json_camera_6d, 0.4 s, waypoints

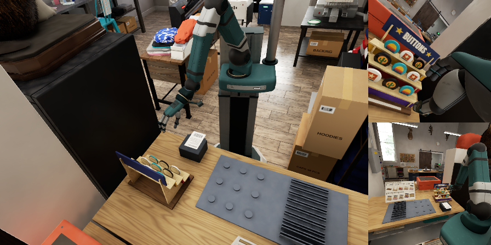R -72 25 1073, -18 87 47, -75 19 -63, 60, tips 15 9 124, 24 84 125, 7 84 126. Base. Camera 1845, -13 -72 -68
{"arm": {"position": [-0.072, 0.025, 1.073], "rotation": [0.636, 0.465, -0.616, -0.751, 0.187, -0.634], "gripper": 0.060, "thumb": [0.015, 0.009, 0.124], "index": [0.024, 0.084, 0.125], "middle": [0.007, 0.084, 0.126]}, "base": [0.000, 0.000, 0.000]}

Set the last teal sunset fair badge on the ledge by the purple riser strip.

{"arm": {"position": [-0.071, 0.022, 1.072], "rotation": [0.635, 0.466, -0.616, -0.752, 0.190, -0.632], "gripper": 0.059, "thumb": [0.015, 0.009, 0.124], "index": [0.024, 0.084, 0.125], "middle": [0.006, 0.084, 0.126]}, "base": [0.000, 0.000, 0.000]}
